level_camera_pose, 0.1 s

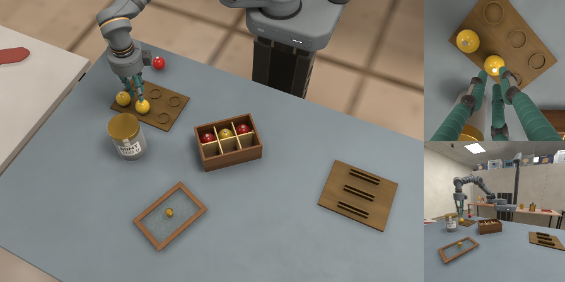R -286 1037 805, 0 100 0, 50 0 87, 25. Base. Camera 1142, -4 86 51, 100 5 0
R429759451500600500550500587025 B500500500

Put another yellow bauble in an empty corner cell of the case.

R428763452500600500550500587021
